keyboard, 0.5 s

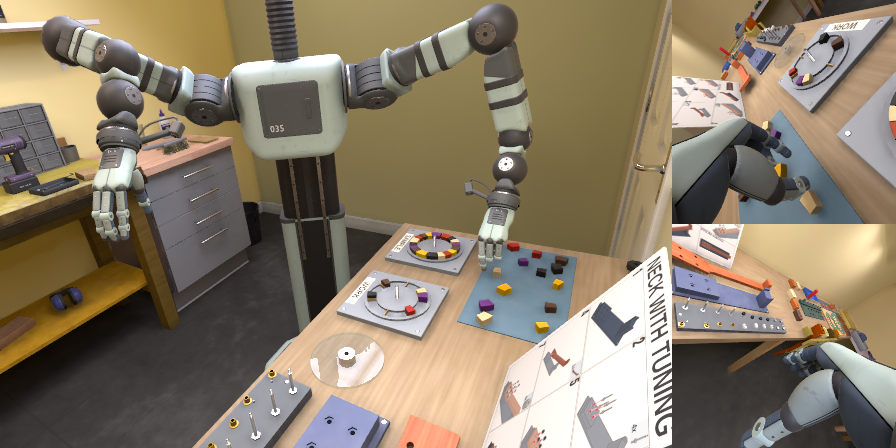R -355 254 602, 0 100 0, 1 0 -100, 81, tips 13 -10 103, 18 89 104, 3 90 105, -11 90 102. L 280 479 750, -1 100 0, 52 1 86, 17, tips 13 -19 105, 13 -60 105, 5 -36 62, -8 -34 55. Base. Camera 526, -4 43 90, 100 9 0

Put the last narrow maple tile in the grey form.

L> d24 f8 w9 q6 x1
